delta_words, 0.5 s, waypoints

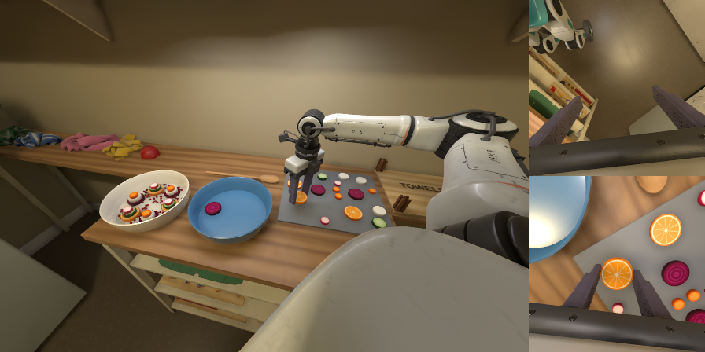R 120 431 443, -1 100 1, 76 0 65, 57. L -486 110 -220, 0 100 0, -73 0 -68, 128. Base. Head -43 38. Camera 1345, 0 61 79, 100 0 0

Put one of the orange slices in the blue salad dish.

R left 103 up 28 near 30 cw 18 close 1 L left 1 B500500500 E500500
